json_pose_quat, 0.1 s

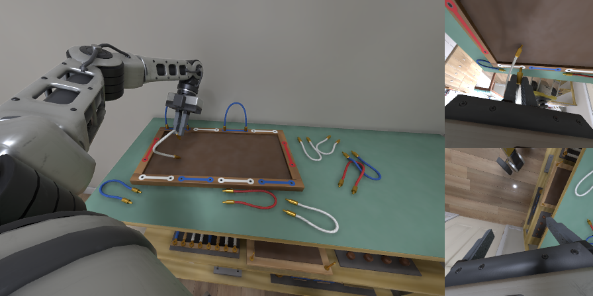R 300 -290 1054, 0 0 -100, 56 83 0, 110. L 396 435 971, -63 -17 -76, 27 -96 -1, 11. Base. Head 35 41. Camera 109 49 1300, 61 44 -66, 58 -81 0
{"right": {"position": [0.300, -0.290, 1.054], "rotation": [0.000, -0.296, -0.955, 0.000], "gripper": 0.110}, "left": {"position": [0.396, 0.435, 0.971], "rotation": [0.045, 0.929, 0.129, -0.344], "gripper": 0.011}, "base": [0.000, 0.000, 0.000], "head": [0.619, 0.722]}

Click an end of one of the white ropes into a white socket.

{"left": {"position": [0.360, 0.416, 0.951], "rotation": [0.054, 0.908, 0.125, -0.395], "gripper": 0.000}}
